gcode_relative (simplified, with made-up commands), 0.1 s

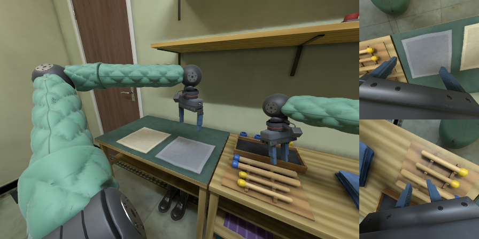R 668 186 124, 0 -26 -97, -89 43 -11, 38. L 480 498 215, 0 0 -100, 0 100 0, 110. Base. Camera 115 81 454, 55 75 -37, 80 -59 0

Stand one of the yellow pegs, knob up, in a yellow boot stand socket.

T1 G91 G1 X-10.8 Y2.6 Z-0.3 A-1.0 B0.7 C3.9 S38.1
